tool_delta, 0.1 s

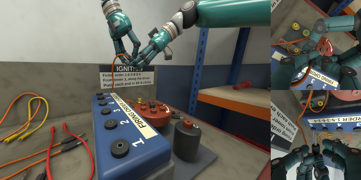R -3 -19 374, -75 65 10, 12 28 -95, 26, tips 0 -22 146, 12 21 147, -12 21 147. L -11 -36 368, 40 91 12, 78 -26 -57, 0, tips 0 6 143, 12 -2 144, -12 -18 148. Base. Head -4 13. Camera 1071, 0 23 97, 100 0 0

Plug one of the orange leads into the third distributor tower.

R499500499500500500489t500505500i500494500m500494500 L500500500t500487493i500507496m500518493
